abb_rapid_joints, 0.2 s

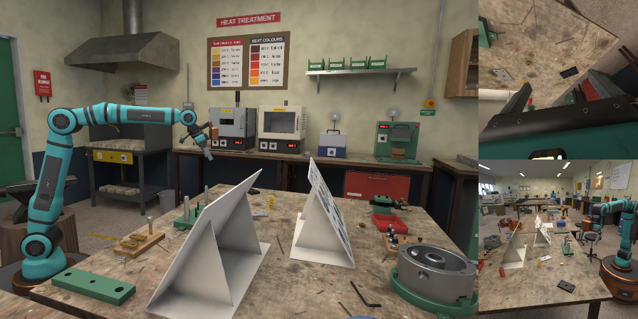R joints -13 10 82 2 61 -4, 839 180 223, 44 13 -89, -28 96 0, 110. Base. Camera 996 -1228 445, 0 99 -17, 100 0 2
MoveAbsJ [-12.5,9.6,82.4,1.9,60.5,-4.3], vmax, fine, tool0;
g_MoveTo 110.0;
Set_base [0.0,0.0,0.0];

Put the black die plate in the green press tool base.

MoveAbsJ [-12.4,12.9,83.4,6.6,48.7,-11.2], vmax, fine, tool0;
